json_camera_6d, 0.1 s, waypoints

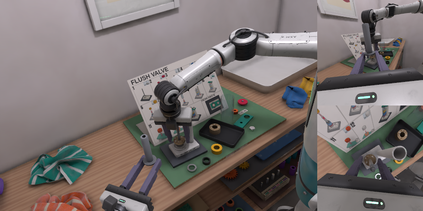R 79 129 873, 21 65 73, 96 2 -29, 59. L -24 171 673, 41 -56 72, 90 12 -42, 39. Base. Camera 682, -15 -82 -55
{"right": {"position": [0.079, 0.129, 0.873], "rotation": [0.202, -0.760, 0.617, 0.956, 0.017, -0.292], "gripper": 0.059}, "left": {"position": [-0.024, 0.171, 0.673], "rotation": [-0.152, -0.822, -0.548, 0.898, 0.117, -0.423], "gripper": 0.039}, "base": [0.000, 0.000, 0.000]}

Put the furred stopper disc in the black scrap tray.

{"right": {"position": [0.080, 0.133, 0.876], "rotation": [0.201, -0.761, 0.617, 0.956, 0.016, -0.292], "gripper": 0.059}, "left": {"position": [-0.024, 0.171, 0.672], "rotation": [-0.148, -0.826, -0.543, 0.899, 0.117, -0.422], "gripper": 0.029}, "base": [0.000, 0.000, -0.001]}
